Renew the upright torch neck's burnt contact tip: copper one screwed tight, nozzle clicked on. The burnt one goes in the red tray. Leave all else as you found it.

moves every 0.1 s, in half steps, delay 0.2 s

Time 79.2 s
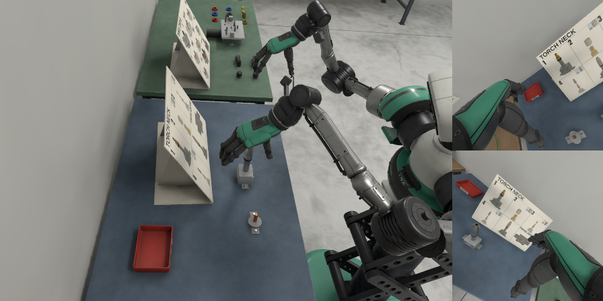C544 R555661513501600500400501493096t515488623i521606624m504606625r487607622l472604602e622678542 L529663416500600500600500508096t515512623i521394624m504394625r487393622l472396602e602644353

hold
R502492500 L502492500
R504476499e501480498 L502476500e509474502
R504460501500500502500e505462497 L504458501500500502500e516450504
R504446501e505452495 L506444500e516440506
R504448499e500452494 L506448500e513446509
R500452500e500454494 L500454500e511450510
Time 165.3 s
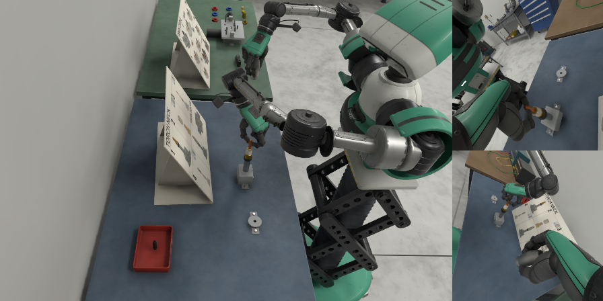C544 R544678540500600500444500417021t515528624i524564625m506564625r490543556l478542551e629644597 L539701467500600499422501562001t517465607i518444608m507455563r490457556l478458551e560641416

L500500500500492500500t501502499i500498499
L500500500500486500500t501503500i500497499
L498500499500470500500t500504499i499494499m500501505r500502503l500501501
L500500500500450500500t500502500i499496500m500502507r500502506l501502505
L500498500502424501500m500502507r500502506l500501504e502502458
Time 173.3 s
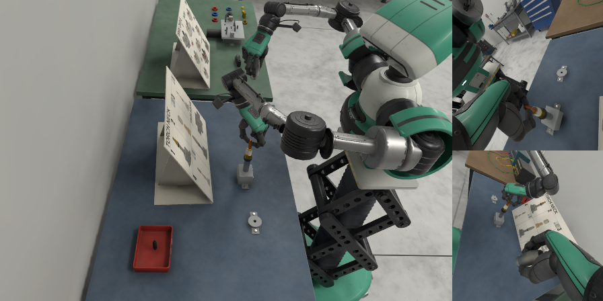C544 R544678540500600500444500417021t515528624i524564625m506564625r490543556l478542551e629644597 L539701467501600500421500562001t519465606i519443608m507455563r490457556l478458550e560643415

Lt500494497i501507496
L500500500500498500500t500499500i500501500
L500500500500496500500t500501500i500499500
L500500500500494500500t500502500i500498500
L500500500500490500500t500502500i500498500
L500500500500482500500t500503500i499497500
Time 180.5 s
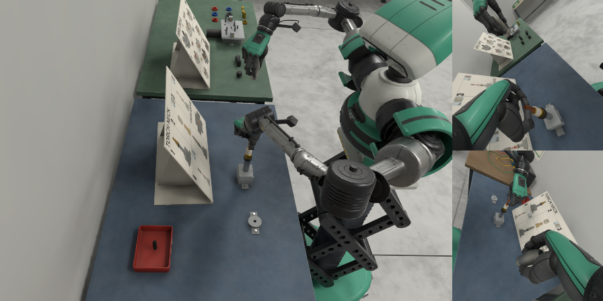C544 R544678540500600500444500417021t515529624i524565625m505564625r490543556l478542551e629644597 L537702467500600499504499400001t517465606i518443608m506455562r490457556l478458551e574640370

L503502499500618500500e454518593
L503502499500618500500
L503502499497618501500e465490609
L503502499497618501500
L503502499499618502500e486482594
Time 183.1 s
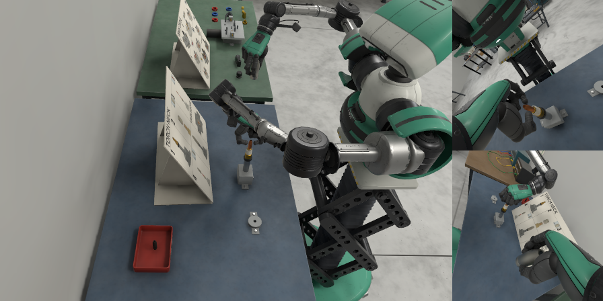C544 R544678540500600500444500417021t515529624i524565625m505564625r490543556l478542551e629644597 L538702468500600499403500477008t517469606i518436608m506456568r490459561l479460555e561645400

L502498496502382501500m500500502l500500502
L502498496502384501500r500499501e552460415
L501496498504396502500r500499501
L502496501504410502500r500499501
L504500502502420501500e527424492
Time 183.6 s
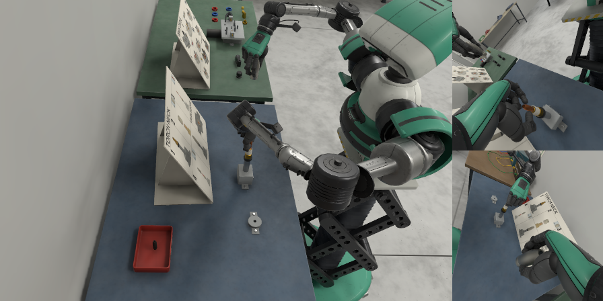C544 R544678540500600500444500417021t515529624i524565625m505564625r490543556l478542551e629644597 L538702467501600498475498403008t518469607i518436608m506456574r490461565l479461560e571639375

L503498499502430501500e523408513
L503498499502438501500
L503498499500440500500e511442526
L503500499498438499500e499492508
L503500499500426500500e486538492
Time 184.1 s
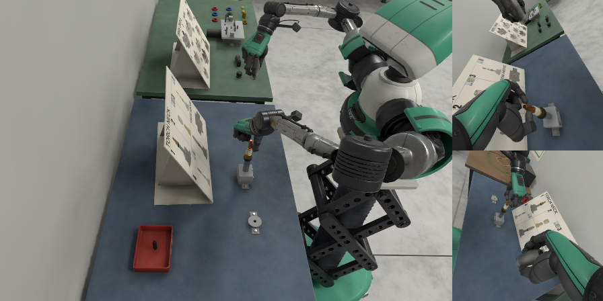C544 R544678540500600500444500417021t515529624i524565625m505564625r490543556l478542551e629644597 L538702467500600500545500411008t518469607i518436608m506456574r490460566l479461560e578620374

L498498499502414501500e475546503
L498496499502402501500
L502498501500390500500e458498576
L501498503498384499500
L501498503498382499500e458496608
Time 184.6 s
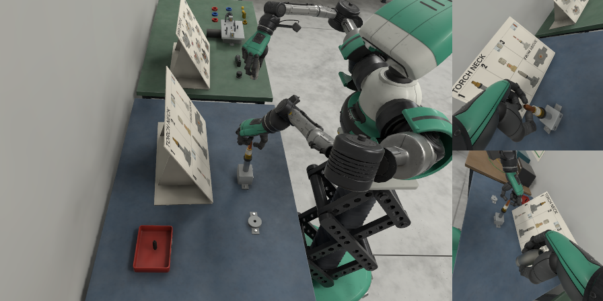C544 R544678540500600500444500417021t515529624i524565625m505564625r490543556l478542551e629644597 L538702466501600501592499462008t518469607i518436608m506456574r490460566l479461560e574624377

L504500502498380499500
L504500500496380498500e471516605
L504502500497380497500e481514596
L504500502499380497500
L504500502497392497500e492516568
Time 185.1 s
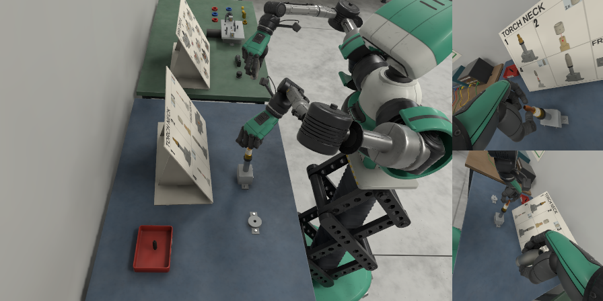C544 R544678540500600500444500417021t515529624i524565625m505564625r490543556l478542551e629644597 L538702466500600501577499563008t518469607i518436608m506456574r490460566l479461560e564624402

L504502502497414497500e500500554
L504500502499442497500e504490538
L504498502501474498500
Rt503517495i498489497m501493498 L500498500500494500500
hold
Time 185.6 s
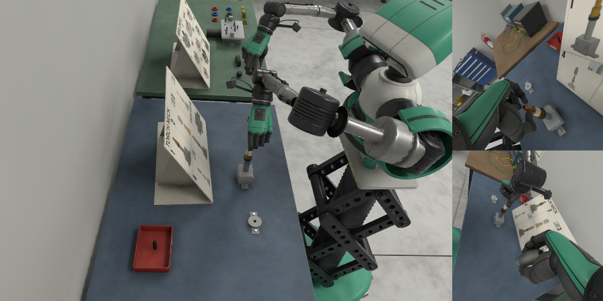C544 R544678540500600500444500417021t515529624i524565625m505564625r490543556l478542551e629644597 L539702467500600500503500600008t518469607i518436608m506456574r490460566l479461560e563626418

hold
L503500499t500495500i500505500
hold
Li501505500
L501498498500502500500t500503500i501506500
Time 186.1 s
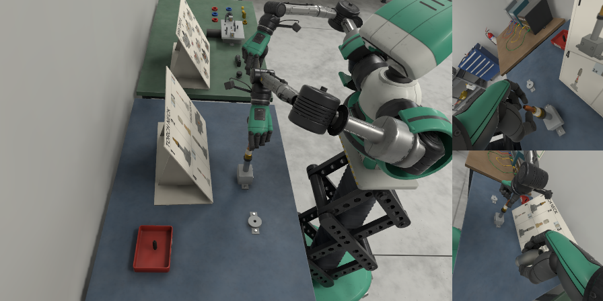C544 R544678540500600500444500417021t515529624i524565625m506565625r490543556l478542551e629644597 L539702467500600500500500600007t517468607i518437608m506456574r490460566l479461560e563625419

hold
L498500499500502500500t500499498i500502498l500500499
L500500500500504500500t501493496i501506495m500500497r500500498l500500498
L502500501500506500500t501488494i502510493r500500497l501500497
L500498500500510500500m500500497
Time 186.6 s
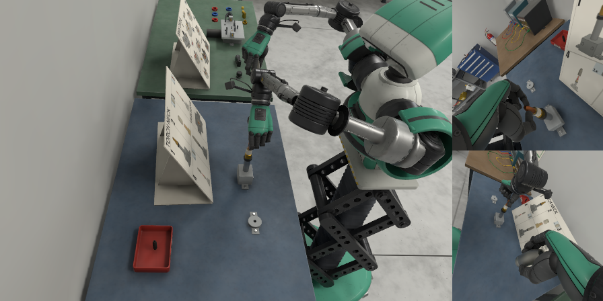C544 R544678540500600500444500417021t515529624i524565625m506565625r490543556l478542551e629644597 L539702466500600500501500600003t517468607i519443609m506456574r490460566l479461560e563625418

L500498500500518500500t501488495i502512494m500500497r500500497l501499497
L500498500502538501500m500500497r500500497
L500498500502560501500m500500497r500500497l500500498
L498500499500586500500m500500497r500500497l500500498e511470463
L496500500500606500500
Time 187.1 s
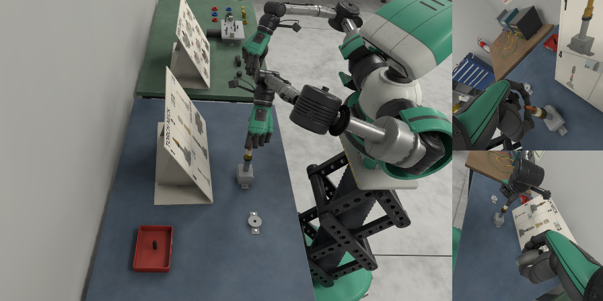C544 R544678540500600500444500417021t515529624i524565625m506565625r490543556l478542551e629644597 L539702466500600500518500598000t516465606i524445608m506456569r490460561l479460555e564624417

L497498501500616500500t504489494m500500497r500499498l500499498e520466428
L497498501500618500500
L497500501500618500500t505489494i496511492m500500497r499499498l500499498e528488404
L499498502500618500500
L501500503500618500500e537508398
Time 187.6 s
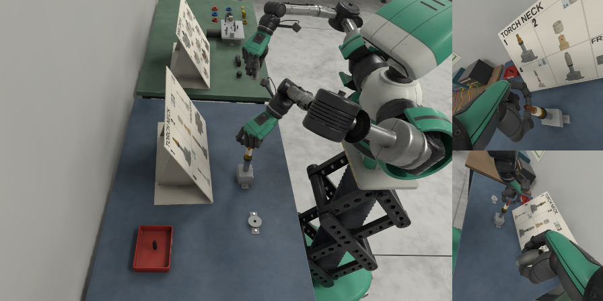C544 R544678540500600500444500417021t515529624i524565625m506565625r490543556l478542551e629644597 L538702466501600500590500543000t516464606i525445608m506456565r491459558l479459552e568617401

L502500501500614500500m500499500r500498499
L503500499502596501500i502512493m500499500e533504440
L503500499501578498500e525488469
L504500500501568498500
L504500502501564498500i499513491
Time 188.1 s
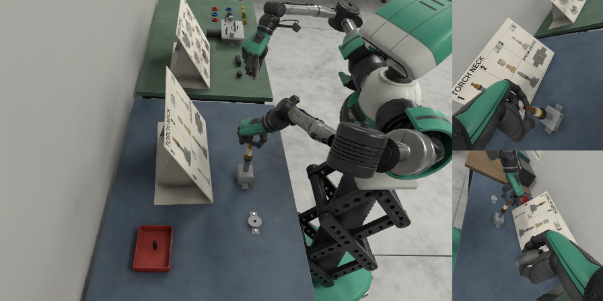C544 R544678540500600500444500417021t515529624i524565625m506565625r490543556l478542551e629644597 L537702466500600500584500445001t518465606i520443608m506455563r490457556l478459551e576618378

L504500502502562501500e496546473
L504500502502562501500e486588464
L502500501501562498500e482608469
L502500501499572497500e479614489
L502500501498588499500
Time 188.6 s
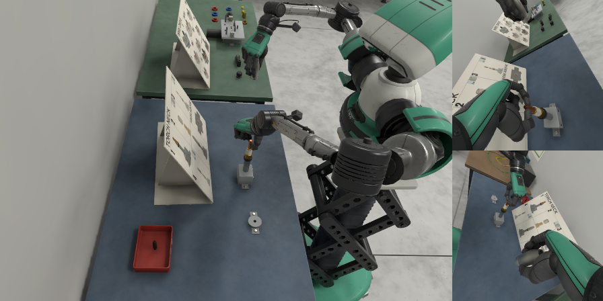C544 R544678540500600500444500417021t515529624i524565625m506565625r490543556l478542551e629644597 L537702467499600500537500407000t517464606i522444609m506455563r490457556l478459551e577626371

L503500499500602500500t504490494
L503500499500612500500
L503500499500618500500
L503502499500620500500e455516600
L503502499498618499500e460496609
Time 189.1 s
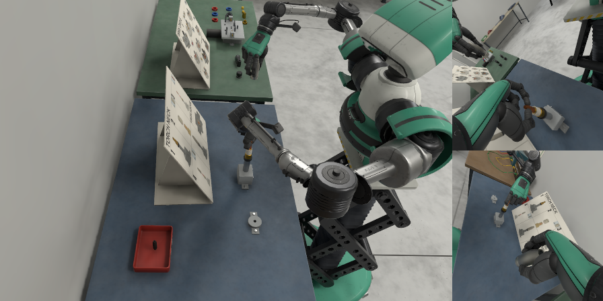C544 R544678540500600500444500417021t515529624i524565625m506565625r490543556l478542551e629644597 L538702468500600500456500410000t518464606i522443608m506455563r490457556l478459551e569647378

L503502499498618499500e472486605
L503500497499618502500
L502500496499618502500e489482586
L502500496497608501500e495468571
L501500498498588499500
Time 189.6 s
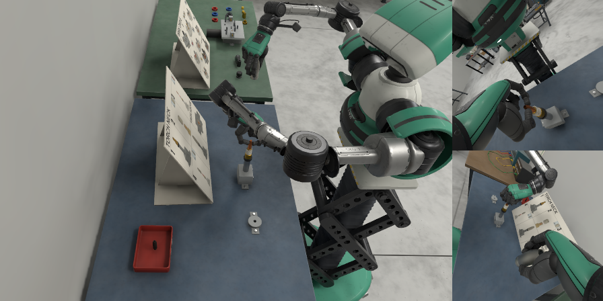C544 R544678540500600500444500417021t515529624i524565625m506565625r490543556l478542551e629644597 L538702468500600501400500497001t519465606i522444608m506455563r490457556l478459551e560648404

L499500497500562500500e501480529
L499500497500530500500
Rt502516495m500492496
hold
Lt504489495
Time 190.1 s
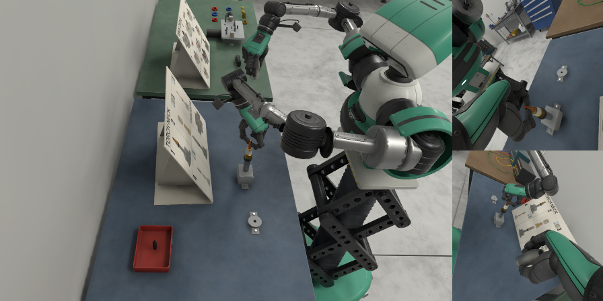C544 R544678540500600500444500417021t515529624i524565625m506565625r490543556l478542551e629643597 L539702467501600500421501562001t519465606i522444608m506455563r490457556l478459551e560642416

Lt502494497i498508495
Lt500499500i500501500
L498500499502496501500t500501500i501499500
Lt500502500i502499500
L500500500500492500500t500503500i501498500
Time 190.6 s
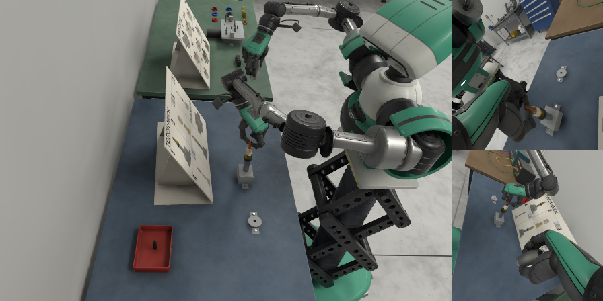C544 R544678540500600500444500417021t515528624i524564625m507564624r490543556l478542551e629644597 L539702467501600500421501562001t519465606i520443608m506455563r490457556l478459551e560642416

L500500500500486500500t500503500i501497500
L500500500500474500500t500503500i499494499m500501504r500501504l500500502
L500500500500454500500t499501500i497495499m500501506l500501503
L500500500500430500500m500500506r500502507l501502506e502506464
L498500499500406500500t499500501i497500500m500500506
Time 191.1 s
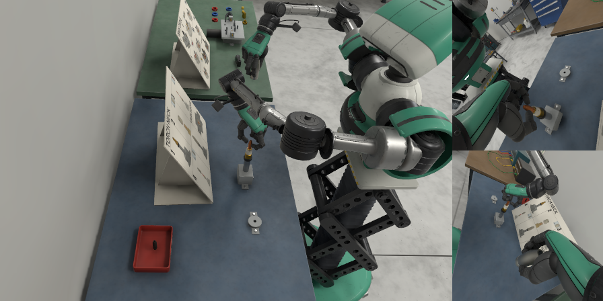C544 R544678540500600500444500417021t515528624i524564625m507564624r490543556l478542551e629644597 L538702467501600500415500552007t519469606i522439608m506455564r490457557l478459552e560643414

L498500499500388500500m500501505r500499503l500500503e508506421
L499500497502382501500m500501504r500500502l500500502
Rt502518495m499494498 L499498497502382501500r500500502e526496394
L499496497502382501500r500501502
L499496497502380501500l500500501e545480395
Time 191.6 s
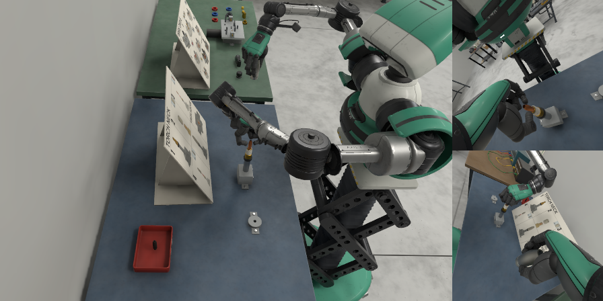C544 R544678540500600500444500417021t515528624i524564625m507564624r490543556l478542551e629644597 L538702468500600499405500469008t518470607i518436608m506457573r490459564l478460558e561645398

L501498498502380501500
L501498498504388502500e550454423
L503498499504404502500
L503496499504414502500
L504500500502424501500e526418500
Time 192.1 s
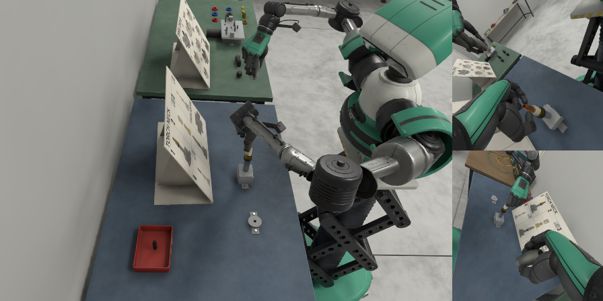C544 R544678540500600500444500417021t515529624i524564625m506564625r490543556l478542551e629643597 L537702467501600499482499402008t518470607i518436608m506457574r490459566l478461559e572638374

L503498499502434501500
L503498499500438500500
L502496501500440500500e507458520
L504500500499434497500e493514497
L501500498500422500500e479552494
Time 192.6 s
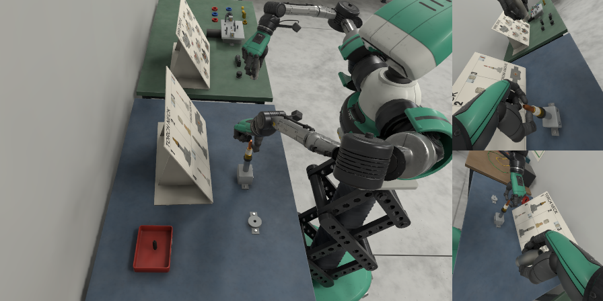C544 R544678540500600500444500417021t515529624i524565625m506564625r490543556l478542551e629644597 L537702467500600500549500413008t518470607i518436608m506457574r490459566l478461559e578618375

L497498497501410503500
L498498499500398500500
L501498503500386500500e456494588
L501500503498380499500
L503500503498380499500e460498609
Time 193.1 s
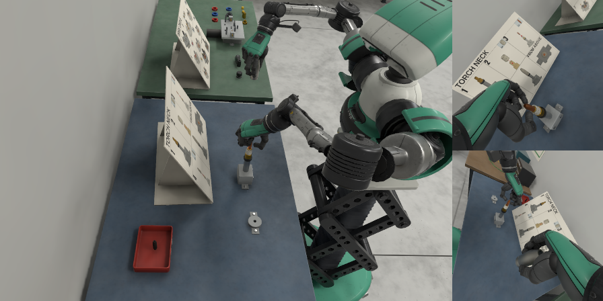C544 R544678539500600500444500417021t515529624i524565625m506564625r490543556l478542551e629644597 L538702466501600501595499469008t518470607i518436608m506457574r490460566l478461559e573624379

L504500502498382499500
L504500500496382498500e476512602
L504502500497380497500e483516590
L504500502499382497500
L504502502499400497500e496510559
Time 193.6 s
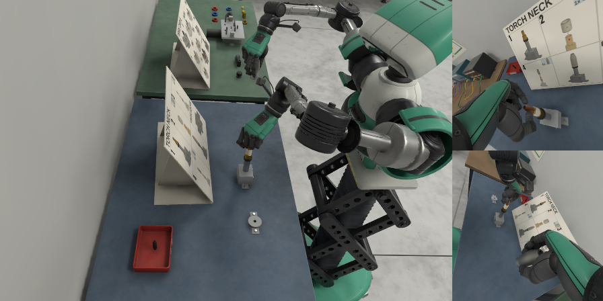C544 R544678540500600500444500417021t515529624i524565625m506564625r490543556l478542551e629644597 L538702466500600501572499569008t518470607i518436608m506457574r490459566l478461559e564624404

L504502502497424497500e504490549
L502498501499456497500
hold
L503500499500498500500
L502500501500500500500
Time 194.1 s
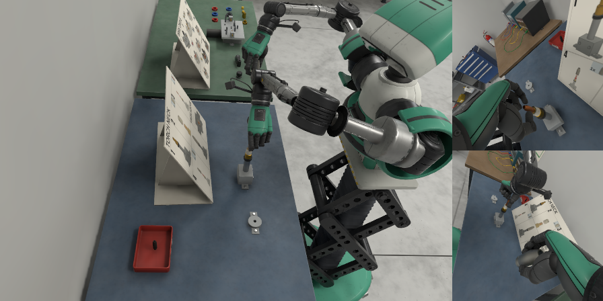C544 R544678540500600500444500417021t515529624i524565625m506564625r490543556l478542551e629644597 L539702467500600500501500600008t518470607i518436608m506457574r490460566l478461559e563626418

hold
Lt500498500i500502500
L500498500t500495500i500505500
L500498500
L500498500500502500500i501505500
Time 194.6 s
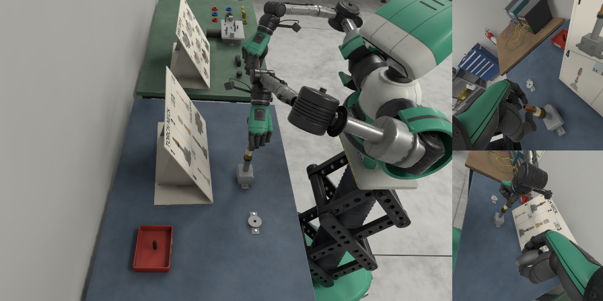C544 R544678540500600500444500417021t515529624i524565625m506564625r490543556l478542551e629644597 L539702467501600500500500600006t518469607i518437608m506457574r490460566l478461559e563626418

Lt500501500i501505500
Lt500501499i500502499
L500500500500502500500t501496496i501505496m500500498r500500498l501500498
L500500500500504500500t501490494i502509493m500500497r500500497
L500500500500504500500t501490495i502510494m500500497r500500497l501500497
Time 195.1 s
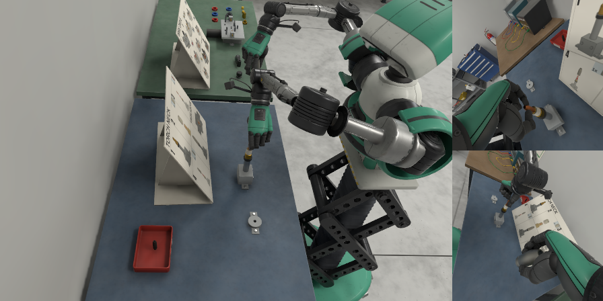C544 R544678540500600500444500417021t515529624i524565625m506564625r490543556l478542551e629644597 L539702467501600500501500600002t518467606i518442608m506457574r490460566l478461559e563626418

L500498500500510500500t501489495i502512494m500500497r500500497
L500498500500518500500m500500497r500500497l500500498
L500498500500536500500m500500497r500500497l500500498
L500500500502556501500m500500497r500500497l500500498e508476481
L500500500502580501500
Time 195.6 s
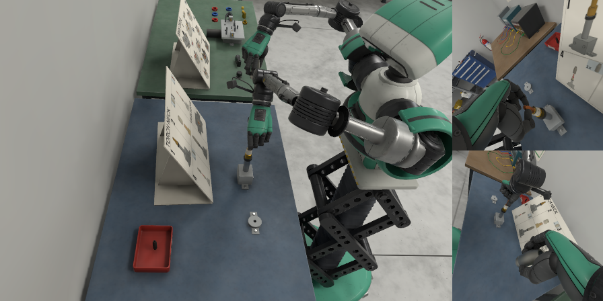C544 R544678540500600500444500417021t515529624i524565625m506564625r490543556l478542551e629644597 L539702467501600500512500599000t517465606i518443608m507457569r490460561l479460555e563625418

L500500500500598500500m500500497r500499497l500499498
L500500500500608500500e516472433
L500500500500610500500
L500500500500610500500m500499498r499499499l500499499e525482413
L500498500500608500500
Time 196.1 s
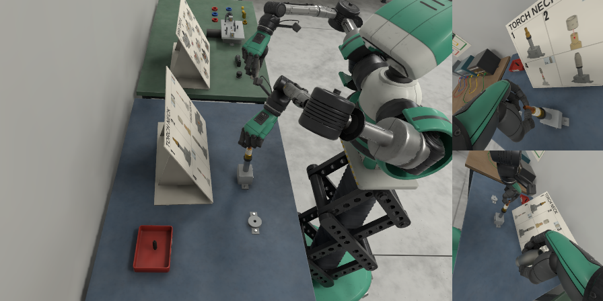C544 R544678540500600500444500417021t515529624i524565625m506564625r490543556l478542551e629644597 L538702466501600500581499558000t517465606i519443608m507457565r490459557l479459552e566619407

L500500500502608501500e535500404
L501500498502608501500m500499499r500499499l500499499
L501500498500602500500
L503500499500594500500e530498454
L503500499500584500500
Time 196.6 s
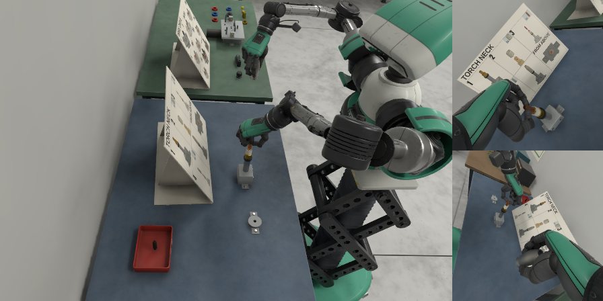C544 R544678540500600500444500417021t515529624i524565625m506564625r490543556l478542551e629644597 L538702466501600500593499463001t517465606i519443608m507455563r490458556l478458551e574617383

L503500499503570499500
L501500498503562499500e502524479
L500500500500560500500e491564468
L500500500500564500500e484602465
L500500500501572498500e483620474
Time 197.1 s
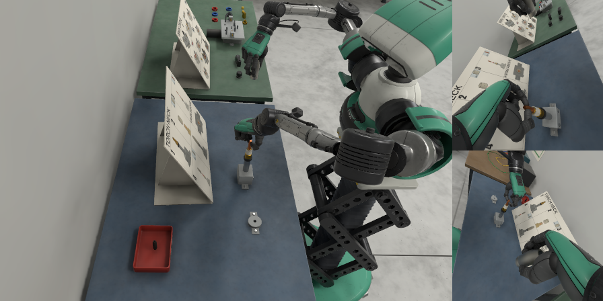C544 R544678540500600500444500417021t515529624i524565625m506564625r490543556l478542551e629644597 L537702467500600500547500412001t517465606i518443608m507455562r490457556l478458551e578619375

L500500500503576499500e479606498
Rt501517495i498489496m501494498 L501500498502574501500
L503500499500568500500
L503502499500554500500
L503502499500540500500
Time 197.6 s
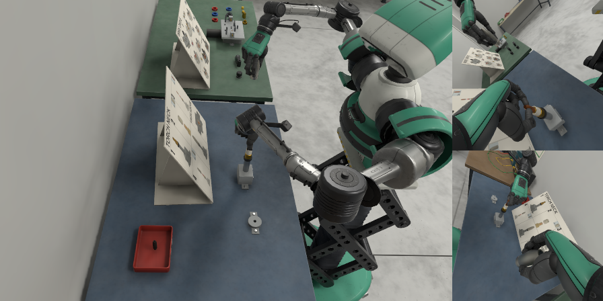C544 R544678540500600500444500417021t515529624i524564625m506564625r490543556l478542551e629644597 L537702467500600500484500401001t520464606i518443608m507455562r490457556l478458551e573643371

L503500499500522500500
hold
Lt499490495i503513491r500499500
hold
Rt503517495 Lt499488493i503515489m500500501
L501502498497506501500t500480487i505522483r500500501l501501501
L501502498497512501500t501477485i506524480
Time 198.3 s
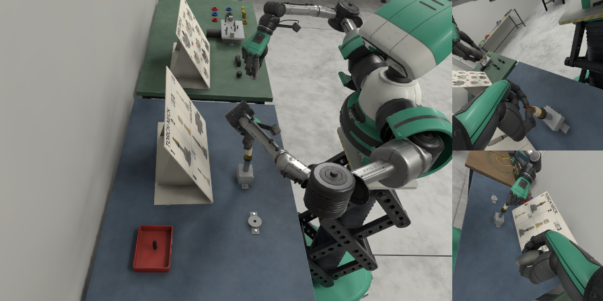C544 R544678540500600500444500417021t514529624i524564625m507565625r490543556l478542551e629644597 L538702467501600501461501408001t520464606i518443608m507455562r490457556l478458551e570647377

L503502499500520500500t501476484i506525479
L503502499500526500500r500500499l500500499
L503502499500530500500
L503502499499532502500m500500499
L503502499497532501500
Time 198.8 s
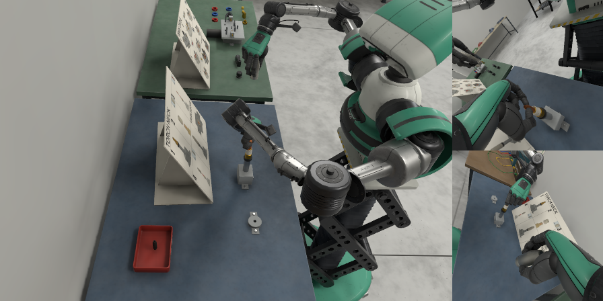C544 R544678540500600500444500417021t514528624i524564625m507564625r490543556l478542551e629644597 L538702467501600501449501414000t520464606i518442609m507455563r490457557l478459552e568648380

L503502499498532499500e489496528
Rt504517495 L503502499500532500500
L503502499500532500500
L503502499500532500500
L503502499497532501500t499476484i507526478
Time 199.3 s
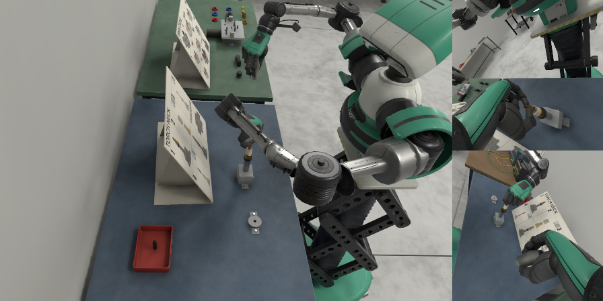C544 R544678540500600500444500417021t515528624i524564625m507564625r490543556l478542551e629643597 L538702468501600501426501433000t521464606i518442609m507455562r490457556l478458551e565649387

L503502497497532501500
L503502497500530500500
L503504497500524500500t497477483i507527476
L501498498500490500500
hold
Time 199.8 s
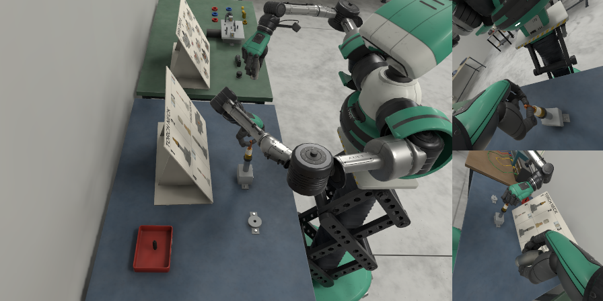C544 R544678540500600500444500417021t516528624i524564625m507564625r490543556l478542551e629643597 L538702468501600501410501456000t523463606i518442609m507455562r490457556l478458551e562650394

L501500498499492502500
hold
hold
Rt503526491i497485495m499490496 Lt497486492i504517489
Rt504532487i497482493m499486494 Lt499499499i500502499
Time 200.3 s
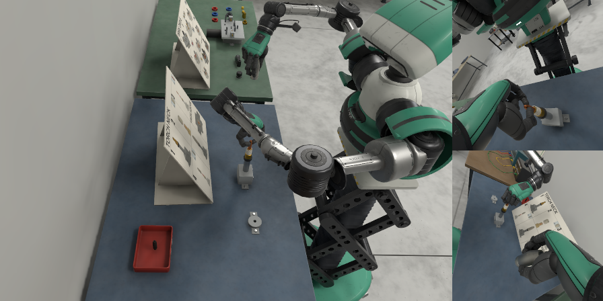C544 R544678540500600500444500417021t516528624i524564625m507564625r490543556l478542551e629643597 L538702468501600500412501452000t522463606i518442609m507455562r490457556l478458551e563650393

Rt504533486 Lt500501500i500499500
Rt504534486i498480493m499485493 Lt500502500i500498500
Lt500502500i500498500
Rm500484493 Lt500503500i500497500
L500498500t498508500i499493499m500501504r500501502l500501501
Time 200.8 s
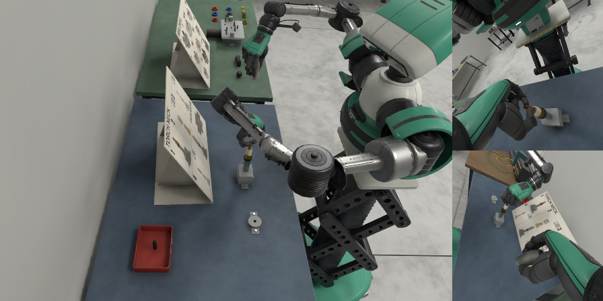C544 R544678540500600500444500417020t516529624i523564625m506564625r490543556l478542551e629643597 L538702468500600500412500452002t522465606i518441609m507455562r490457556l478458551e563650393

Lt497508501i499493499m500501506r500502506l501502505
Lt496506501i499495499m500500506r500501505l500501504
Lt497502500m500500506r500501503l501502503
Lm500500505r500500502l500501504
Lm500501504
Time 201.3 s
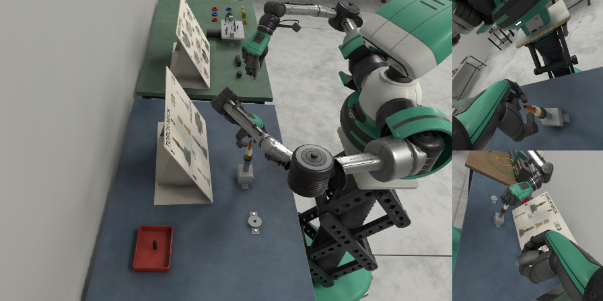C544 R544678540500600500444500417020t516529624i525564625m507564625r490543556l478542551e629643597 L538702468500600500412500452014t519473607i517433608m507456568r490459561l478460555e563650393

Lr500500502l500499503
Lr500500502l501500502
Lm500500501r500500502
Lr500500502
L500496500500498500500
L500488500500494500500r500501501
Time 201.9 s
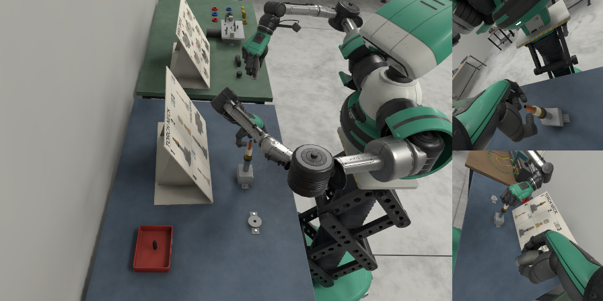C544 R544678540500600500444500417020t516529624i525564625m507564625r490543556l478542551e629643597 L538702468500600500412500452014t517474607i517432608m507457574r490459565l479461560e563650393

L500476500499488502500
L503464499499484502500
L503452493500478500500e508474475
L505438483500468500500e517464457
L510438459500460500500
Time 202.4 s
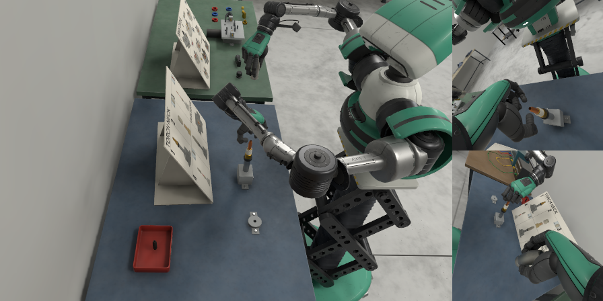C544 R544678540500600500444500417020t516529624i525564625m507564625r490543556l478542551e629643597 L538696468500600500417499444014t517474607i517432608m507457574r490460566l479461560e563648391

L517456427501452498500
R501500487 L520476402501450498500
R500498468 L521484394500454500500e583496391
R497500443 L522488392500458500500e588492406
R495502416 L521488394500460500500
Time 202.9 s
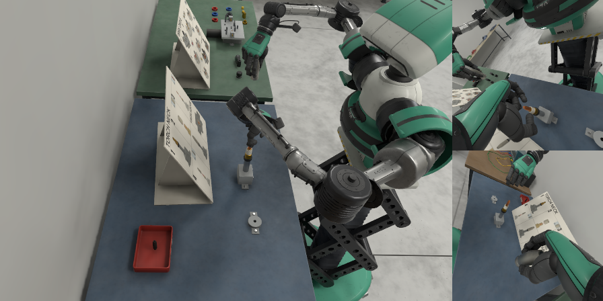C544 R544678538500600500444500417020t516529624i525564625m507564625r490543556l478542551e629643597 L541684451500600500446499416014t517474607i517432608m507457574r490460566l479461560e574643370

R496502399 L521488394501460498500
R495502395 L521488394501458498500
R493502394500500500500 L521490394498458499500
R495502395 L523488395498460499500
R495504395 L522488399498462499500
